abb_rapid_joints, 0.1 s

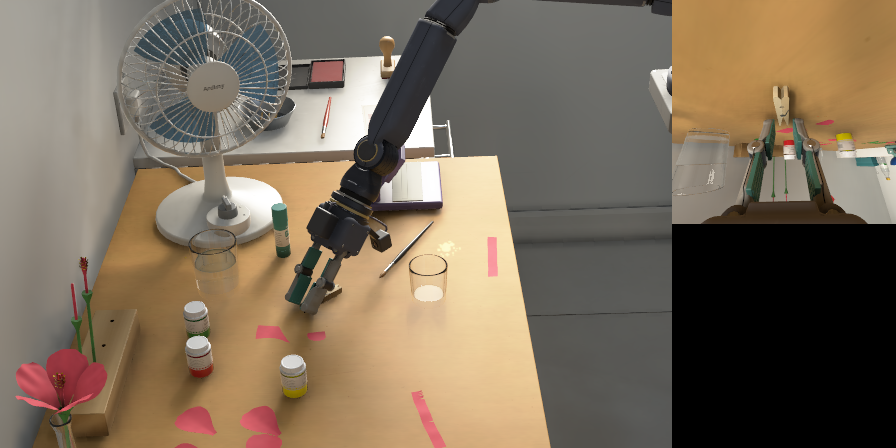R joints 13 81 34 76 23 -1 100, 703 172 21, 48 44 -75, -67 74 0, 23. Camera 555 1473 948, 6 -85 -52, -100 -3 -6
MoveAbsJ [12.6,81.0,34.1,76.0,23.0,-0.7,100.4], vmax, fine, tool0;
g_MoveTo 23.1;

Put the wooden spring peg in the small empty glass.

MoveAbsJ [15.6,80.5,35.9,80.1,21.9,-2.7,99.1], vmax, fine, tool0;
